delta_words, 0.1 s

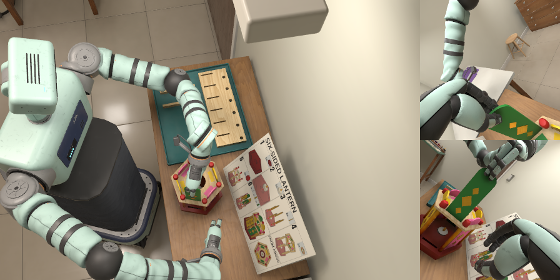R 30 1239 204, 4 95 32, 28 -32 90, 25, tips 13 21 104, 18 58 105, 3 59 105. L -39 1144 319, -2 100 -7, 15 8 99, 0, tips 13 -31 104, 20 -44 106, 6 -44 105. Base. Camera 1439, 1 92 39, 100 -2 0

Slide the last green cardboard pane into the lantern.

R right 0 open 1t500500500i500500500m500500500 L right 1 down 8t501491497i499504499m499504498 B500500500
